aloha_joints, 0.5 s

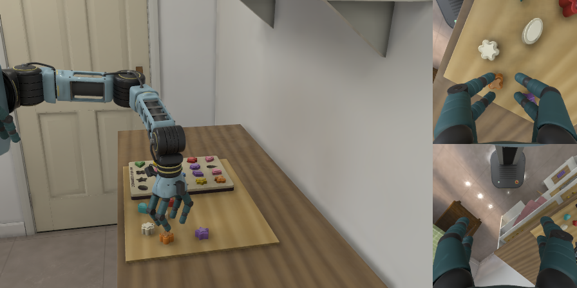R joints 119 28 -80 120 125 -97 6, 283 -38 1220, 0 0 -100, 0 100 0, 112, tips 19 -66 131, 19 66 131, -19 66 131, -19 -66 131. L joints 85 50 -97 87 -92 79 113, 522 267 959, -1 0 -100, 25 97 0, 31, tips 19 23 131, 19 -24 131, -19 -24 131, -19 24 131. Torso joints 773. Base. Camera 1051 -463 1513, -45 82 -36, 88 48 2
[1.486, 0.868, -1.700, 1.521, -1.614, 1.379, 1.975, 0.28, 0.019, 0.023, 0.131, 0.019, -0.024, 0.131, -0.019, -0.024, 0.131, -0.019, 0.024, 0.131, 2.085, 0.485, -1.394, 2.092, 2.175, -1.685, 0.113, 1.00, 0.019, -0.066, 0.131, 0.019, 0.066, 0.131, -0.019, 0.066, 0.131, -0.019, -0.066, 0.131, 0.773, 0.000, 0.000, 0.000]

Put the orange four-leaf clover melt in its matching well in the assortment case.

[1.468, 0.754, -1.693, 1.417, -1.620, 1.370, 1.954, 0.28, 0.019, 0.023, 0.131, 0.019, -0.023, 0.131, -0.019, -0.025, 0.131, -0.019, 0.024, 0.131, 2.084, 0.486, -1.393, 2.094, 2.176, -1.684, 0.114, 1.00, 0.019, -0.066, 0.131, 0.019, 0.066, 0.131, -0.019, 0.066, 0.131, -0.019, -0.066, 0.131, 0.773, 0.000, 0.000, 0.000]
